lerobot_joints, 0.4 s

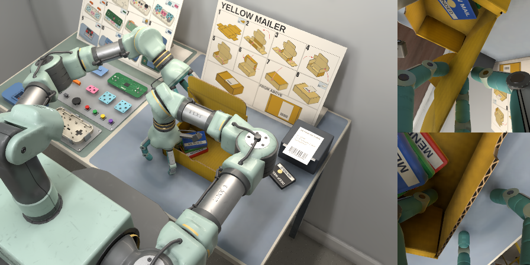R joints 87 5 -93 97 -123 104 62, 415 63 20, -6 1 -100, -100 6 6, 78, tips 0 -47 146, 41 23 146, -41 24 146. L joints 75 34 -67 82 -84 76 73, 569 39 141, -1 -82 -57, 55 47 -69, 19, tips 0 19 144, 27 -15 146, 1 -2 144. Torso joints 293. Base. Camera -108 -425 1015, 52 36 -78, 57 -82 0
{"right_j1.pos": 86.5, "right_j2.pos": 4.9, "right_j3.pos": -93.2, "right_j4.pos": 96.7, "right_j5.pos": -123.3, "right_j6.pos": 104.4, "right_j7.pos": 62.3, "right_grip.pos": 55, "right_thumb_x.pos": 0.0, "right_thumb_y.pos": -46.7, "right_thumb_z.pos": 146.1, "right_index_x.pos": 40.6, "right_index_y.pos": 23.5, "right_index_z.pos": 146.1, "right_middle_x.pos": -40.6, "right_middle_y.pos": 23.8, "right_middle_z.pos": 146.2, "left_j1.pos": 74.9, "left_j2.pos": 34.3, "left_j3.pos": -67.0, "left_j4.pos": 82.0, "left_j5.pos": -84.5, "left_j6.pos": 76.1, "left_j7.pos": 73.3, "left_grip.pos": 13, "left_thumb_x.pos": 0.0, "left_thumb_y.pos": 19.5, "left_thumb_z.pos": 144.2, "left_index_x.pos": 26.7, "left_index_y.pos": -14.9, "left_index_z.pos": 145.6, "left_middle_x.pos": 0.6, "left_middle_y.pos": -2.0, "left_middle_z.pos": 144.2, "t1.pos": 292.7, "forward.pos": 0.0, "left.pos": 0.0, "turn_left.pos": 0.0}

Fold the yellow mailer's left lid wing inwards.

{"right_j1.pos": 85.4, "right_j2.pos": 4.8, "right_j3.pos": -93.5, "right_j4.pos": 94.8, "right_j5.pos": -122.1, "right_j6.pos": 104.2, "right_j7.pos": 60.5, "right_grip.pos": 58, "right_thumb_x.pos": 0.0, "right_thumb_y.pos": -53.6, "right_thumb_z.pos": 148.1, "right_index_x.pos": 40.9, "right_index_y.pos": 23.7, "right_index_z.pos": 146.2, "right_middle_x.pos": -40.8, "right_middle_y.pos": 23.6, "right_middle_z.pos": 146.2, "left_j1.pos": 74.9, "left_j2.pos": 34.0, "left_j3.pos": -67.0, "left_j4.pos": 81.6, "left_j5.pos": -84.5, "left_j6.pos": 76.0, "left_j7.pos": 73.4, "left_grip.pos": 8, "left_thumb_x.pos": 0.0, "left_thumb_y.pos": -2.9, "left_thumb_z.pos": 131.7, "left_index_x.pos": -1.5, "left_index_y.pos": 1.2, "left_index_z.pos": 130.0, "left_middle_x.pos": 25.3, "left_middle_y.pos": 12.0, "left_middle_z.pos": 119.9, "t1.pos": 292.4, "forward.pos": 0.0, "left.pos": -0.1, "turn_left.pos": 0.0}
